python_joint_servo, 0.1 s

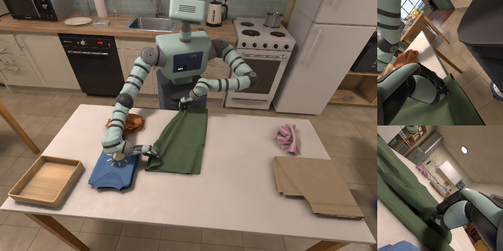R joints 51 46 -5 45 142 -100 -55, 618 -338 854, 20 50 -84, 32 78 54, 0, tips 16 35 103, 17 49 106, 4 46 105. L joints 81 32 -75 117 98 -63 5, 312 -81 845, 0 0 -100, 34 94 0, 0, tips 15 -35 103, 17 -49 105, 2 -47 104. Torso joints 187. Base. Camera 1193 -388 1610, -67 25 -70, 33 94 2
right.servo_j([0.893, 0.810, -0.084, 0.784, 2.474, -1.738, -0.957])
right.gripper.move(0.000)
right.move_thumb(0.016, 0.035, 0.103)
right.move_index(0.017, 0.049, 0.106)
right.move_middle(0.004, 0.046, 0.105)
left.servo_j([1.416, 0.555, -1.303, 2.035, 1.711, -1.108, 0.092])
left.gripper.move(0.000)
left.move_thumb(0.015, -0.035, 0.103)
left.move_index(0.017, -0.049, 0.105)
left.move_middle(0.002, -0.047, 0.104)
torso.move(0.187)
base.move(0.000, 0.000, 0.000)

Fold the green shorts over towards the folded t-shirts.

right.servo_j([0.898, 0.811, -0.085, 0.777, 2.475, -1.742, -0.958])
right.gripper.move(0.013)
right.move_thumb(0.013, 0.020, 0.105)
right.move_index(0.017, 0.061, 0.106)
right.move_middle(0.003, 0.062, 0.106)
left.servo_j([1.416, 0.553, -1.303, 2.033, 1.710, -1.108, 0.092])
left.gripper.move(0.012)
left.move_thumb(0.013, -0.021, 0.104)
left.move_index(0.017, -0.059, 0.105)
left.move_middle(0.003, -0.061, 0.105)
